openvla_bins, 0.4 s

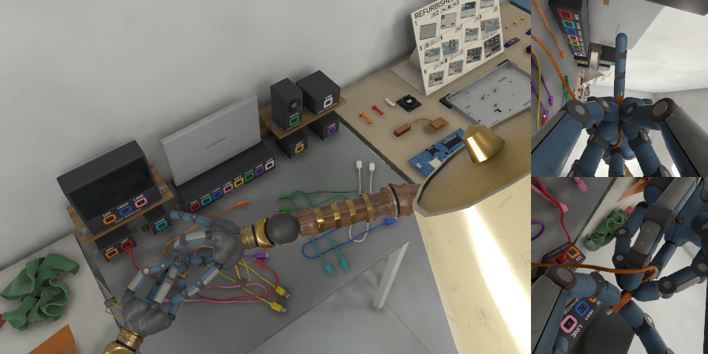R -227 198 1159, -96 25 11, -24 -55 -80, 5, tips 0 -12 161, 115 0 177, 0 13 162, -123 0 174. L -228 220 1144, 44 -79 43, -80 -56 -22, 2, tips 0 9 177, 10 -1 177, 2 -13 177, -12 1 178. Base. Camera 1184, -5 -60 -80

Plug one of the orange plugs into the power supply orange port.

128 128 128 128 128 128 12 128 120 133 128 128 128 128 139 135 128 128 128 128 128 128 128 128 128 0 128 128 128 128 128 128 128 128 128 128 128 128 128 128 128
